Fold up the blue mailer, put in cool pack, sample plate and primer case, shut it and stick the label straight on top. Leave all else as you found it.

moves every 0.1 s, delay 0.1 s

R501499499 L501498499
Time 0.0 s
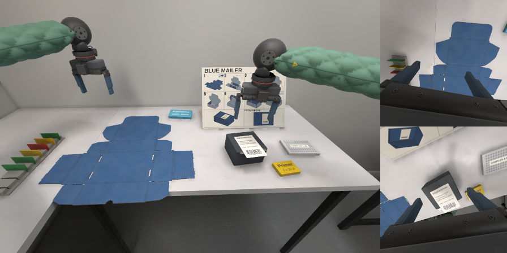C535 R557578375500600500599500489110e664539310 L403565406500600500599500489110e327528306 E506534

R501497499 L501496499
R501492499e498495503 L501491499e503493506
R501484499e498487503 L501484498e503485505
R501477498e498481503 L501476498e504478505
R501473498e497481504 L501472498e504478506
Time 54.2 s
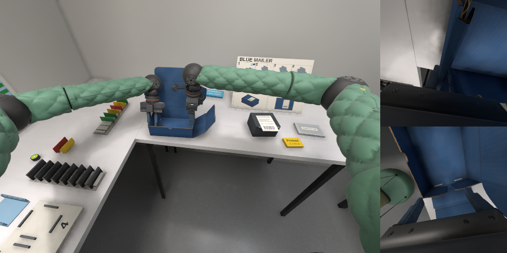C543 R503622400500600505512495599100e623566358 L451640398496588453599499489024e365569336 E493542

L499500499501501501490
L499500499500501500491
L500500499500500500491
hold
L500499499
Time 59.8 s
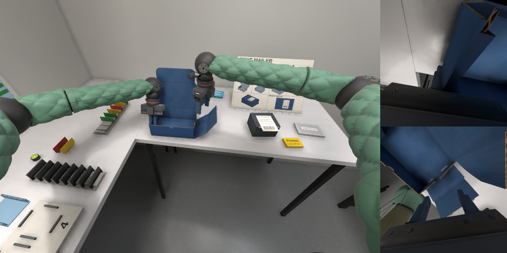C543 R517613404500600501563499577066e633563353 L451644399495590457599500489010e365571335 E493542

R547497494500548500500e532502476
R551500494499547500500e533504473
R550504494499542500500e532505472
R539519495500529500500e523508478
R523532496500516500500
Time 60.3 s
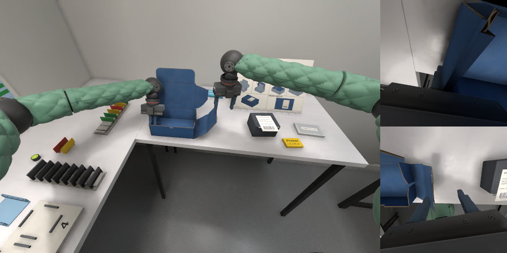C543 R541612401500600500600500505066e651563338 L451644399495590457599500489010e364571335 E493542

R492525500
R465509503
R448494505500500499500
R447488504e458501535
R451485503e461497531
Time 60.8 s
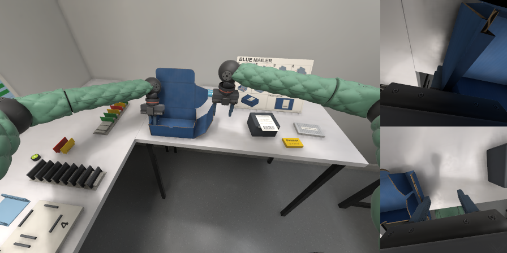C543 R535621402500600500600500490065e646567342 L450643399495590457599500488010e364571335 E493542

R457486503
R462491502
R465496502
R470502502
R475506501
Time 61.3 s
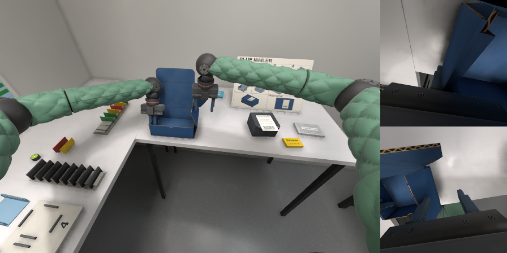C543 R513616404500600500600500490065e627566356 L451643399495590457599500488010e364571335 E493542

R480511500
R482516498498500501500
R484520496494500501500e481513508
R486523493490500501500e482515507
R489524490487500501500e482518506
